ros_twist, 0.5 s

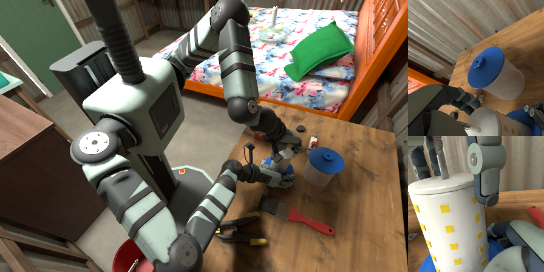R 505 49 793, 31 76 -57, 93 -37 0, 81, tips 14 -23 97, 19 90 104, 4 94 104, -9 92 102. L 502 50 894, 0 1 -100, -78 -63 -1, 67, tips 13 1 104, 20 -79 105, 5 -79 105, -8 -34 55. Base. Camera 433 -351 1398, -31 59 -75, 93 36 -10

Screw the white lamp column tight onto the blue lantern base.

right_twist: {linear: {x: 0.000, y: 0.000, z: 0.000}, angular: {x: 0.00, y: 0.00, z: 0.00}}
right_gripper: {position: 0.081}
right_thumb: {thumb_x: 0.000, thumb_y: 0.000, thumb_z: 0.000}
right_index: {index_x: 0.000, index_y: 0.000, index_z: 0.000}
right_middle: {middle_x: 0.000, middle_y: 0.000, middle_z: 0.000}
right_ring: {ring_x: 0.000, ring_y: 0.000, ring_z: 0.000}
left_twist: {linear: {x: 0.000, y: 0.000, z: 0.000}, angular: {x: 0.00, y: 0.00, z: 0.00}}
left_gripper: {position: 0.049}
left_thumb: {thumb_x: 0.000, thumb_y: -0.017, thumb_z: 0.000}
left_index: {index_x: 0.001, index_y: 0.023, index_z: 0.000}
left_middle: {middle_x: -0.001, middle_y: 0.019, middle_z: 0.000}
left_ring: {ring_x: 0.000, ring_y: 0.000, ring_z: 0.000}
cmd_vel: {linear: {x: 0.000, y: 0.000}, angular: {z: 0.000}}
